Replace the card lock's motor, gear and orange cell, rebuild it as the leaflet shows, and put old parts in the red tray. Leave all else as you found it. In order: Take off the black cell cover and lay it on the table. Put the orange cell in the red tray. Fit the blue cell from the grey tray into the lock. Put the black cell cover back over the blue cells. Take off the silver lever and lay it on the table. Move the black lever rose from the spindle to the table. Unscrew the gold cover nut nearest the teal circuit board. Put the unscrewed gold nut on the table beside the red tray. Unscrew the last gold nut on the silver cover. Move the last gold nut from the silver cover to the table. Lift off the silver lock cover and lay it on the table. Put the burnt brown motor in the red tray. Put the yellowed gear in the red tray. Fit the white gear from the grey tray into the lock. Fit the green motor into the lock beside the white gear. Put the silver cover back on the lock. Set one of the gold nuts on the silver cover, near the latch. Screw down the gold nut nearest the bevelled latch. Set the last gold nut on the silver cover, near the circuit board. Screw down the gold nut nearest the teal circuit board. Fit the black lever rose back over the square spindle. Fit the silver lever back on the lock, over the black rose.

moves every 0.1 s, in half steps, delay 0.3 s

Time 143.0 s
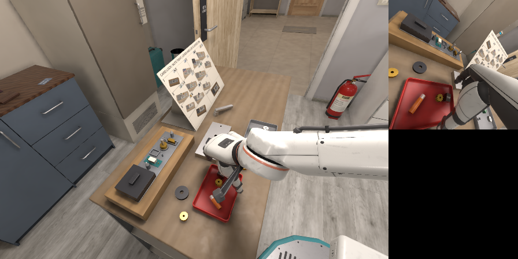C545 R519630333514599510443500582081t521495677i521634678m509562605r486557594l470555585e613524252

R568490572498500504500t500511500i500488500
R570490573500498504500t500512500i500489500
R570490573500498504500t500510500i500488500
R571492571498500504500t500510500i500490500
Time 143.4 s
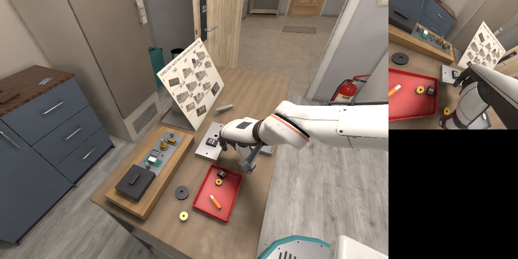C545 R533628347510599507442500582061t521507677i521618678m509562605r486557594l470555585e615524250

R571494571498500504500t500510500i500495500
R571496571498498504500t500510500i500497500
R571496571498498504500t500500499i500496500
R568498572500498504500t500504499i501491499m500500497r500500497l500501498
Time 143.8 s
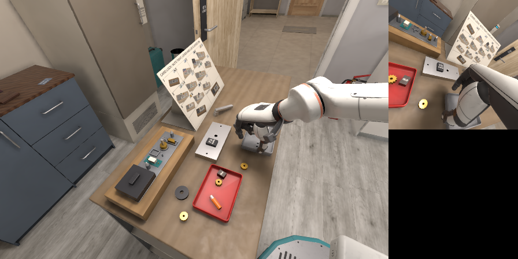C545 R548627363506600505441500581042t521521677i521606678m509562605r486557594l470555585e614524252

R564500568500498504500t500502500i499500500m500500501r499500500l500501500
R559504560499500502500t500507500i500497499m500500499r499500500l500500499
R552508552499500502500t500501500i500504500m500500502r500500502l500500501
R543510543499500502500i500503500
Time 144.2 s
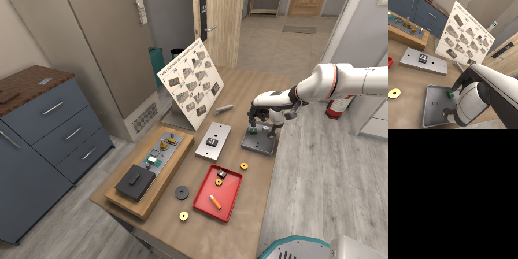C545 R565627380501600502440499580034t522527676i521602678m509562605r486557593l470556584e612524261

R533516531499500502500
R523518521
R510512507502500501500
R504502502
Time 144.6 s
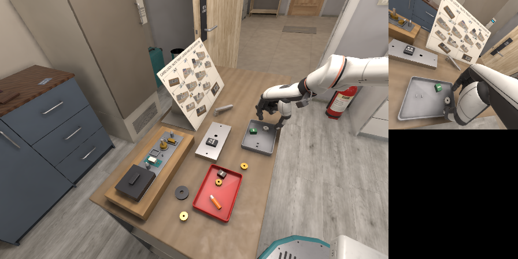C545 R573630389500600500439499580035t521528676i522605678m509562606r486557594l469556584e611526270

hold
hold
hold
hold
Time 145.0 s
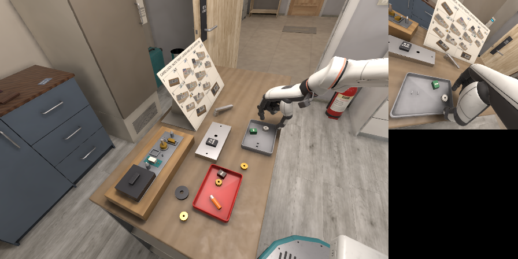C545 R574631390499600501439499580035t521527676i522605678m509562606r486557594l469556584e612526272

R499498497
R497498496
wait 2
R500500500
hold
